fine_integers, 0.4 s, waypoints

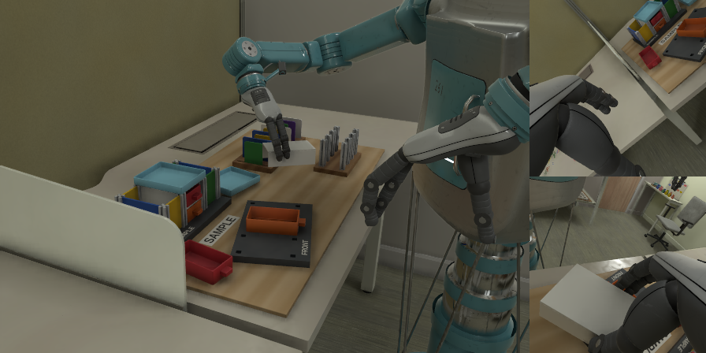R 413 -194 902, -27 3 -96, -8 100 5, 62, tips 15 8 125, 21 85 125, 4 85 125. L 329 362 1021, -1 0 -100, -87 50 0, 96, tips 15 12 123, 21 -106 124, 4 -106 125. Base. Camera 561 808 1278, -11 -91 -40, -99 11 2
41338,-19371,90166,1284,-28614,-557,6225,1524,765,12454,2119,8457,12519,404,8524,12502,32875,36179,102142,15673,-27180,-53,9600,1522,1199,12310,2118,-10568,12423,411,-10622,12529,0,0,0

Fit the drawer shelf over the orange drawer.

45481,-9104,87012,-2549,-28682,-1327,4747,1609,2304,12351,2095,7527,12499,406,7916,12436,32865,36180,102152,15672,-27181,-44,9600,1522,1199,12310,2118,-10568,12423,411,-10622,12529,-17,-20,-1
